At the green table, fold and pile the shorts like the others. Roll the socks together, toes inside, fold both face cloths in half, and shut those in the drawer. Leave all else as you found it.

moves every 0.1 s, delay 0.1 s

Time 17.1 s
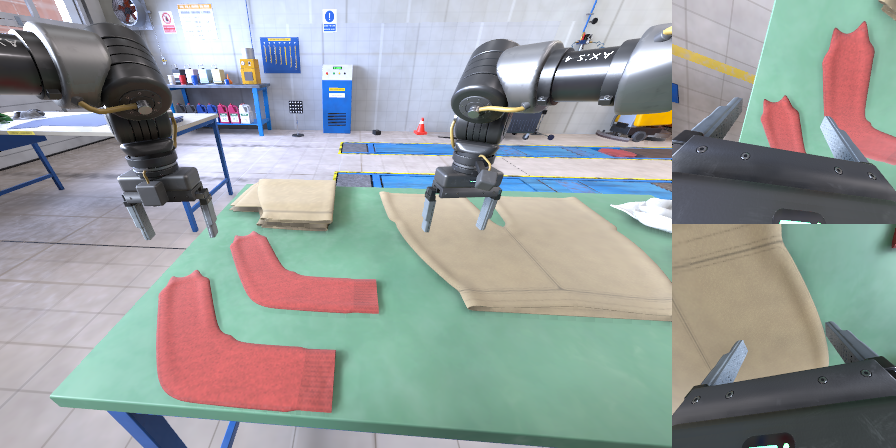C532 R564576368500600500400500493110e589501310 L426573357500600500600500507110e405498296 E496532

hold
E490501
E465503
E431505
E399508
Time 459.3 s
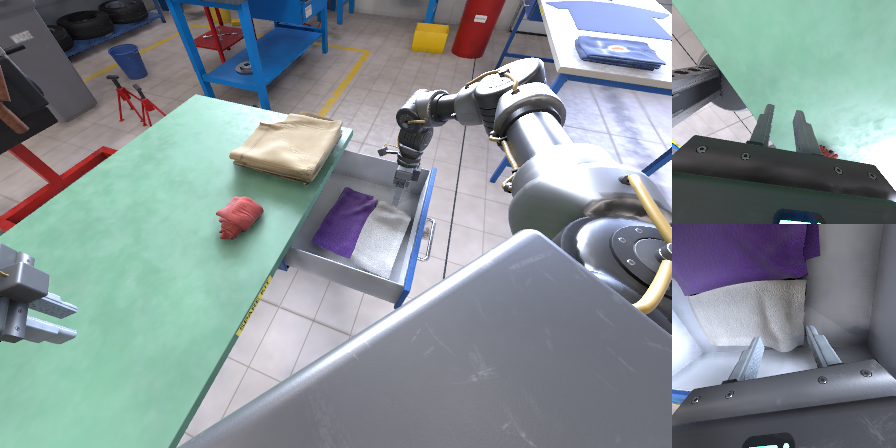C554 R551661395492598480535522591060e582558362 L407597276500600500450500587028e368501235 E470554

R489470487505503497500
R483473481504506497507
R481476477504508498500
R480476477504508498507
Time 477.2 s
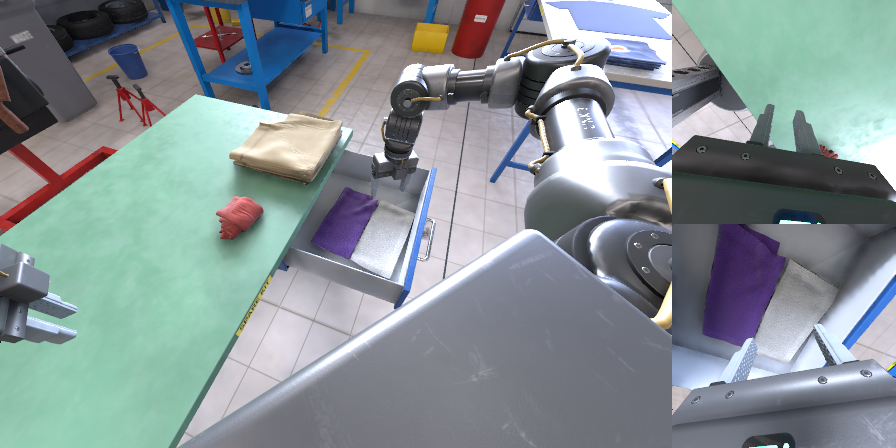C554 R534641382497600497598503521087e585549360 L407596276500600500450500587028e368501234 E470554

R453476481501509501504e469479508
R453477481501509501500e467481508
R455480482501509502504e467486506
R455478483502509502500e466481504
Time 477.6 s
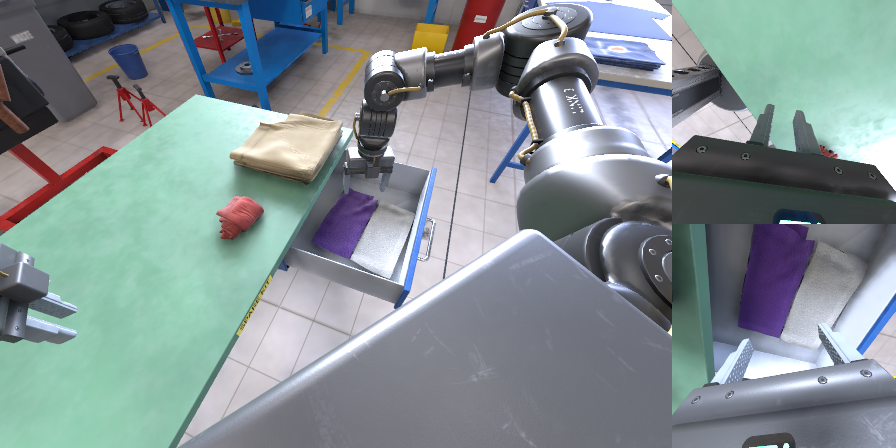C554 R516632375496600500600504508095e573542363 L407597276500600500450500587028e368501235 E470554

R455478483501509502500e464478502
R456479485501509503500e464480500
R457483489500509503505
R459485491500509504500
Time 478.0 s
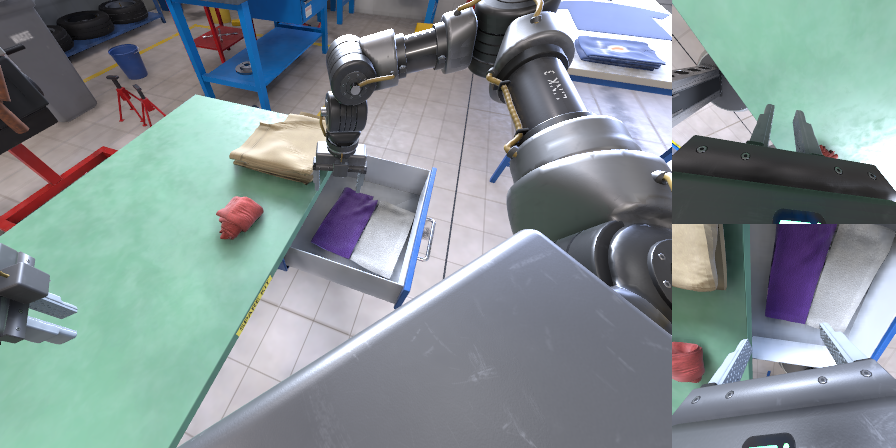C554 R497623368492600503600508495100e558534364 L407597276500600500450500587028e369501235 E470554

R458484493500509504500
R458484492500509504500
R457484492500509504505
R458484491501509504500
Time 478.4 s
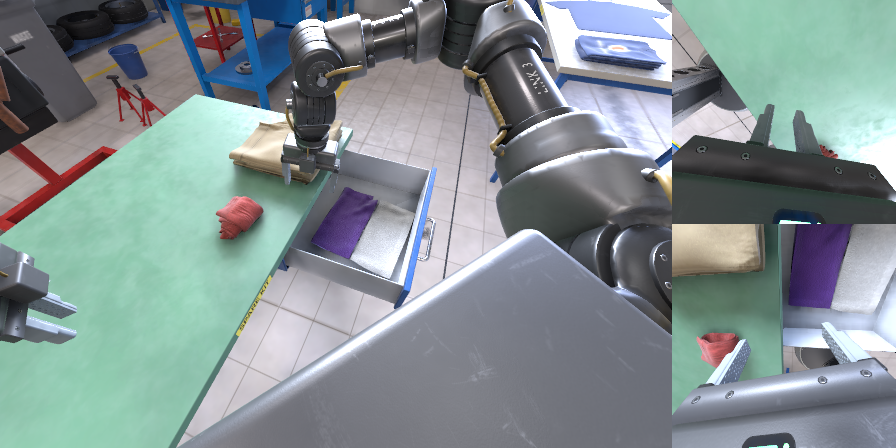C554 R480617365488599504598513482105e545532363 L407597276500600500450500587028e368501235 E470554

R459486492501509504500
R459492496500507503500
R460499501500505503503e465500492
R460502503500504502500
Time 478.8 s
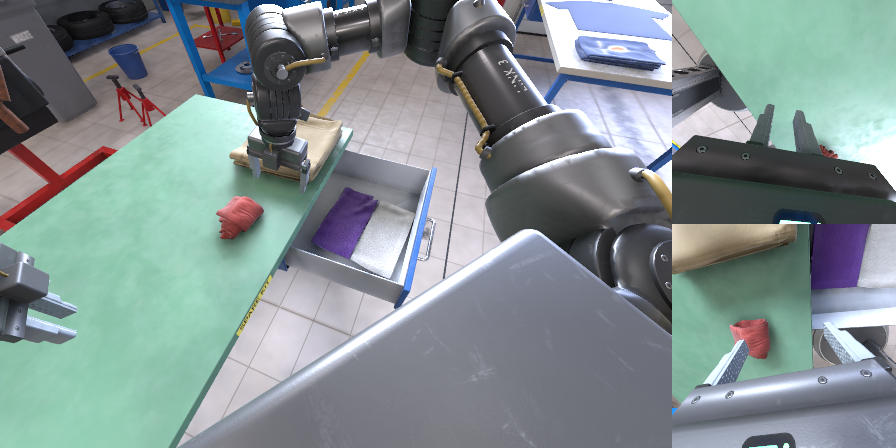C554 R463612363484598506594517471108e531531360 L407596276500600500450500587028e368501235 E470554

R460503503500504502500
R460503502500504502500
R463503502500503502500
R476502501500502502500
